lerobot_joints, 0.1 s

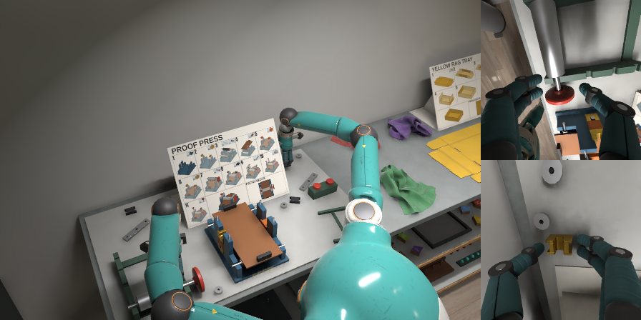R joints 117 104 -98 78 -78 76 35, 504 -596 38, 13 -8 -99, -79 59 -15, 50, tips 0 -34 145, 12 32 147, -12 33 147. L joints 142 60 -97 90 -62 88 9, 530 125 137, -1 0 -100, 67 -74 0, 57, tips 0 38 145, 12 -36 146, -12 -36 146. Torso joints 373. Base. Camera -9 739 1177, 36 -69 -63, -89 -46 0
{"right_j1.pos": 117.4, "right_j2.pos": 104.2, "right_j3.pos": -98.2, "right_j4.pos": 78.5, "right_j5.pos": -77.6, "right_j6.pos": 75.9, "right_j7.pos": 35.0, "right_grip.pos": 40, "right_thumb_x.pos": 0.0, "right_thumb_y.pos": -34.5, "right_thumb_z.pos": 144.9, "right_index_x.pos": 11.5, "right_index_y.pos": 32.4, "right_index_z.pos": 146.5, "right_middle_x.pos": -11.5, "right_middle_y.pos": 33.0, "right_middle_z.pos": 146.9, "left_j1.pos": 142.0, "left_j2.pos": 59.7, "left_j3.pos": -97.0, "left_j4.pos": 90.2, "left_j5.pos": -62.1, "left_j6.pos": 87.6, "left_j7.pos": 8.8, "left_grip.pos": 45, "left_thumb_x.pos": 0.0, "left_thumb_y.pos": 37.5, "left_thumb_z.pos": 145.2, "left_index_x.pos": 11.5, "left_index_y.pos": -36.3, "left_index_z.pos": 146.1, "left_middle_x.pos": -11.5, "left_middle_y.pos": -36.2, "left_middle_z.pos": 146.1, "t1.pos": 373.3, "forward.pos": 0.0, "left.pos": 0.0, "turn_left.pos": 0.0}

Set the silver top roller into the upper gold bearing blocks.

{"right_j1.pos": 117.6, "right_j2.pos": 104.2, "right_j3.pos": -98.1, "right_j4.pos": 78.3, "right_j5.pos": -77.6, "right_j6.pos": 76.1, "right_j7.pos": 34.9, "right_grip.pos": 42, "right_thumb_x.pos": 0.0, "right_thumb_y.pos": -35.3, "right_thumb_z.pos": 146.0, "right_index_x.pos": 11.5, "right_index_y.pos": 33.8, "right_index_z.pos": 146.5, "right_middle_x.pos": -11.5, "right_middle_y.pos": 34.7, "right_middle_z.pos": 146.8, "left_j1.pos": 141.4, "left_j2.pos": 62.9, "left_j3.pos": -99.6, "left_j4.pos": 91.1, "left_j5.pos": -62.9, "left_j6.pos": 86.0, "left_j7.pos": 15.5, "left_grip.pos": 45, "left_thumb_x.pos": 0.0, "left_thumb_y.pos": 37.8, "left_thumb_z.pos": 145.2, "left_index_x.pos": 11.5, "left_index_y.pos": -36.7, "left_index_z.pos": 146.2, "left_middle_x.pos": -11.5, "left_middle_y.pos": -36.5, "left_middle_z.pos": 146.1, "t1.pos": 372.0, "forward.pos": 0.1, "left.pos": 0.1, "turn_left.pos": 0.0}
